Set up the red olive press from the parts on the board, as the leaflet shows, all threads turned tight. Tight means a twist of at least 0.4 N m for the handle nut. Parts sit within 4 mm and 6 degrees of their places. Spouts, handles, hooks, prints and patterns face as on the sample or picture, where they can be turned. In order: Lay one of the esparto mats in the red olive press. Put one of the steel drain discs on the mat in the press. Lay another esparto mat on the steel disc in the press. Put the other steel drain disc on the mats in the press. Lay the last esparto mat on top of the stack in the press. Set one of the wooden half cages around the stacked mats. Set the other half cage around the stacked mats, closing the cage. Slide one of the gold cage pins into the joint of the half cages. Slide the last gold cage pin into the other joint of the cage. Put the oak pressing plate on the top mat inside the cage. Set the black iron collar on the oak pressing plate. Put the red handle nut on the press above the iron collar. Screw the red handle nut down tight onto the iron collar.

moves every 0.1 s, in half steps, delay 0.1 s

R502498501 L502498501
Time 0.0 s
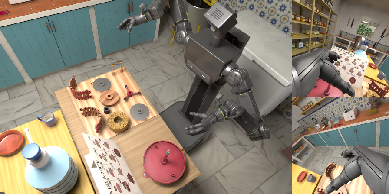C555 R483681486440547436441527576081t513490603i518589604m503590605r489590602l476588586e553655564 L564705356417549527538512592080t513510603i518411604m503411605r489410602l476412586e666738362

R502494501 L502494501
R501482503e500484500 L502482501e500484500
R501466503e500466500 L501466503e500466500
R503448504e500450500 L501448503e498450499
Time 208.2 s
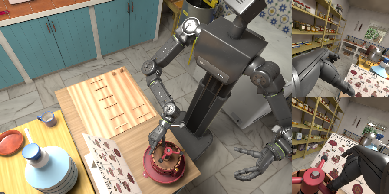C555 R532741337496586449428462442058t513492604i513589604m505536562r492533556l482533550e524715444 L592677302415549521530512595080t513510603i518411604m503411605r489410602l476412586e685709347

R593502444e561506428
R550500411t500497499e559486412
R505498396t502498499e548470412
R453498411t503500500e521462433
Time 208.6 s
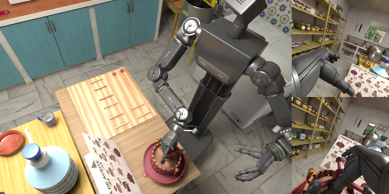C555 R545741328496586449428463441061t510489602i513589604m505536562r492533556l482533550e532717436 L593678302415549521530512595080t513510603i518411604m503411605r489410602l476412586e685709347

R414498442e497462462
R395498493t502503501e465476507
R396496541t501505501e446492547
R428498585t501505501e439510579
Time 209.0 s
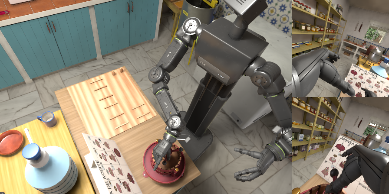C555 R533742319497586450428463441060t514490603i513589604m505536562r492533556l482533550e533712429 L593678302415549521530512595080t513510603i518411604m503411605r489410602l476412586e685709347

R470498607e447522595
R525500606t499501500e472530583
R571502584t498500500e498534556
R601502538e527530507
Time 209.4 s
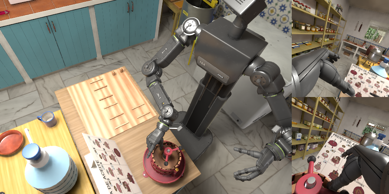C555 R529741334496586449428462442055t515495604i513589604m505536562r492533556l482533550e525714442 L592677302415549521530512595080t513510603i518411604m503411605r489410602l476412586e685709347

R610502492t498499500e550522464
R587500441e561504428
R553500409e559486410
R501500399e545470413
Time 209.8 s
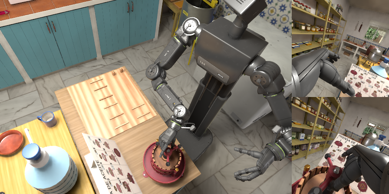C555 R544742332496586449428463442056t511494603i513589604m505536562r492533556l482533550e530718440 L593678302415549521530512595080t513510603i518411604m503411605r489410602l476412586e685709347

R453500409t502500500e523460429
R412498446t502500500
R391498491t502500500
R399496544
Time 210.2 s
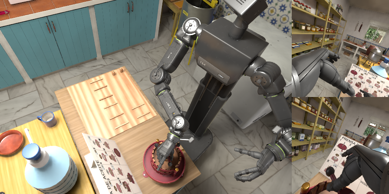C555 R537743319497586450428463441057t514493603i513589604m505536562r492533556l482533550e535713429 L593678302415549521530512595080t513510603i518411604m503411605r489410602l476412586e685709347

R425498586e437510582
R477500607e448522593
R526500608t498500500e468528586
R573502578t498500500e501532550
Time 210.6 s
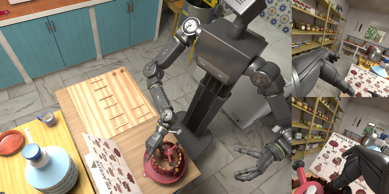C555 R527742330497586449428463442056t515494603i513589604m505536562r492533556l482533550e526714439 L592678302415549521530512595080t513510603i518411604m503411605r489410602l476412586e685709347

R602502541e528530510
R606502486e549520460
R590500440t499499500e561504428
R548500407e557484409
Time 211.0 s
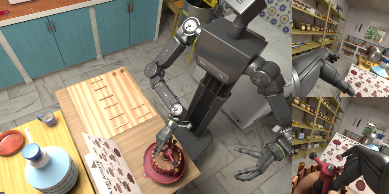C555 R541743335496586449428463442056t512494604i513589604m505536562r492533556l482533550e529718443 L593678302415549521530512595080t513510603i518411604m503411605r489410602l476412586e685709347

R505498396t501500500e549468410
R471498414t502501500e529464432
R453496441e512468455
R458496470t502501500e501480477
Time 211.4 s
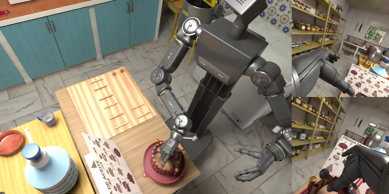C555 R543743320497586450428463441058t512492603i513589604m505536562r492533556l482533550e536715430 L593678302415549521530512595080t513510603i518411604m503411605r489410602l476412586e685709347

Re499488487
hold
hold
hold
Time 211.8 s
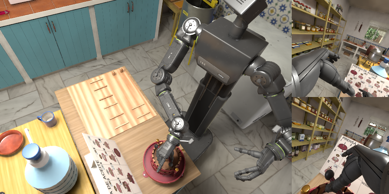C555 R539743317497586449428463441059t515490603i513589604m505536562r492533556l482533550e537713427 L593677302415549520530512595080t513510603i518411604m503411605r489410602l476412586e685709347

hold
Rt497503501
Rt497503500
R495498502
R493498501t496505501
R488498502t496505501
R487498501
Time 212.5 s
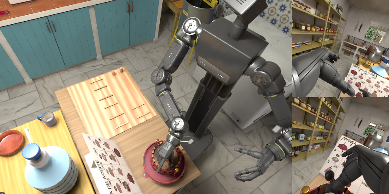C555 R539743317497586449428463442060t515490602i513589604m505536562r492533556l482533550e537713427 L593678302415549521530512595080t513510603i518411604m503411605r489410602l476412586e685709347

R484498502t495506501
R481500503
R481500503
R481500503t494505501
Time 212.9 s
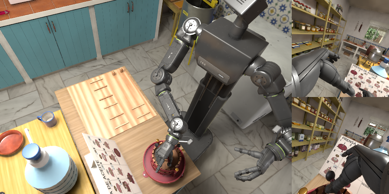C555 R537743317497586449428463442061t515489602i513589604m505536562r492533556l482533550e536712427 L593678302415549521530512595080t513510603i518411604m503411605r489410602l476412586e685709347

R479498504
R479500504
R478500506t492507501
R477500508t490507501
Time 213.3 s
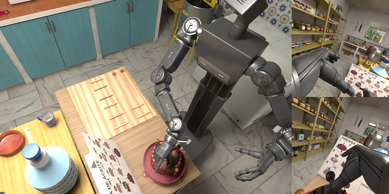C555 R536743317497586449428463442063t516487602i513589604m505536562r492533556l482533550e536712427 L593678302415548521530512595080t513510603i518411604m503411605r489410602l476412586e685709347

R477500508t489508501
R500500500500500500500
Rt486508500
Rt485508500
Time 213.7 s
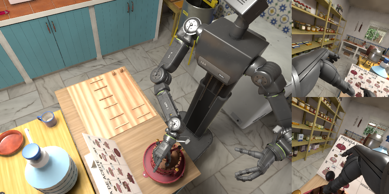C555 R535743317497586449427463442063t518487602i513589604m505536562r492533556l482533550e535712427 L593678302415548521530512595080t513510603i518411604m503411605r489410602l476412586e685709347

hold
hold
Rt490506500
R495500507499498502500
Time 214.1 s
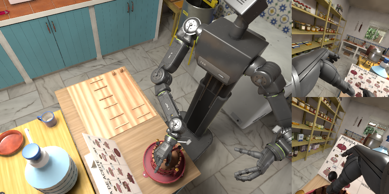C555 R536743316497586449427463442060t512489602i513589604m505536562r492533556l482533550e536712427 L593678302415549521530512595080t513510603i518411604m503411605r489410602l476412586e685709347

R510498513t491506500
R526498522498498504500t492506500
R543492537
R550476547t495502500
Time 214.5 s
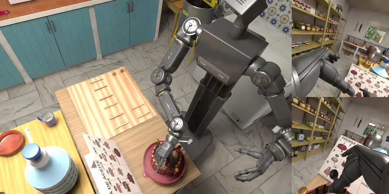C555 R538743318496586449428462442056t507494603i513589604m505536562r492533556l482533550e536713427 L592678302415549521530512595080t513510603i518411604m503411605r489410602l476412586e685709347

R543444542500498500500t501499501e485502515
R531418541500498496500t507495501e473488513
R522414561497496486500t508495501e458492532
R521424591497494475500
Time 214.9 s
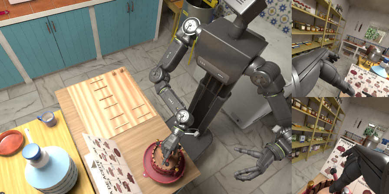C555 R545734324497586448428462442058t508492603i513589604m505536562r492533556l482533550e535715431 L593677302415549521530512595080t513510603i518411604m503411605r489410602l476412586e685709347

R521442621495492465500
R524456636495492461500
R524466636495492461500e462526607
R521472621495492465500
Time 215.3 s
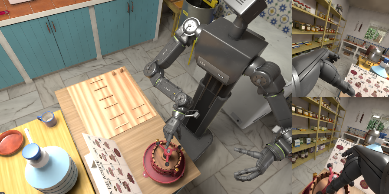C555 R548725342514583446424474440060t512490603i513589604m505536562r492533556l482533550e527717443 L592678302415549521530512595080t513510603i518411604m503411605r489410602l476412586e685709347

R517480594496492472500
R513486566498494480500
R507492540
hold
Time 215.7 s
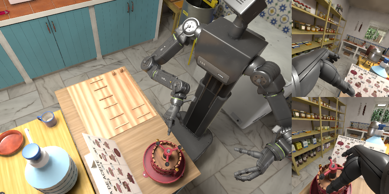C555 R552722356528579445423484438060t512490603i513589604m505536562r492533556l482533550e523720456 L593678302415549521530512595080t513510603i518411604m503411605r489410602l476412586e685709347

hold
hold
R500498504
hold
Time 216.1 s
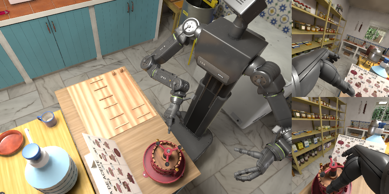C555 R552722357530578445424485437060t512490603i513589604m505536562r492533556l482533550e523720458 L593678302415549521530512595080t513510603i518411604m503411605r489410602l476412586e685709347

hold
hold
hold
hold
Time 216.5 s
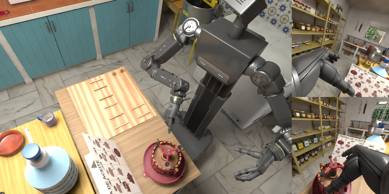C555 R552722357530578445424485437060t512490603i513589604m505536562r492533556l482533550e523720458 L593678302415549521530512595080t513510603i518411604m503411605r489410602l476412586e685709347

hold
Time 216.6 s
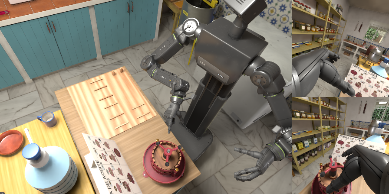C555 R552722357530578445424485437060t512490603i513589604m505536562r492533556l482533550e523720458 L593678302415549521530512595080t513510603i518411604m503411605r489410602l476412586e685709347

hold
hold
hold
hold
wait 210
done
